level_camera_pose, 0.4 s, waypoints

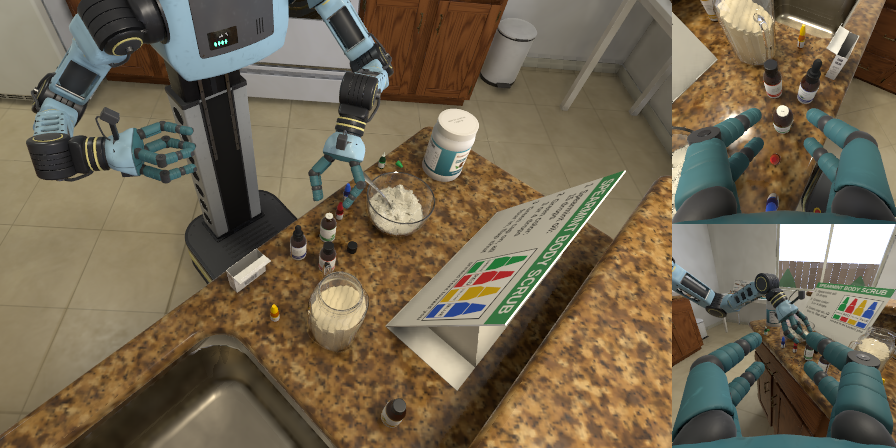R -239 563 581, 97 7 22, 23 -7 -97, 45, tips 19 -31 131, 19 31 131, -19 31 131, -19 -31 131. L 42 669 570, -18 71 -68, -97 0 26, 46, tips 19 31 131, 19 -31 131, -19 -31 131, -19 31 131. Base. Camera 1681, 6 80 60, 100 -7 0
R440641395597507522523493403045t500500500i500500500m500500500r500500500 L510667392482571432403500526046t500500500i500500500m500500500r500500500 B500500500

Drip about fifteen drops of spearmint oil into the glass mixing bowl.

R441641395597507522523493403046 L508678382482571432403500526046i500501500m500501500
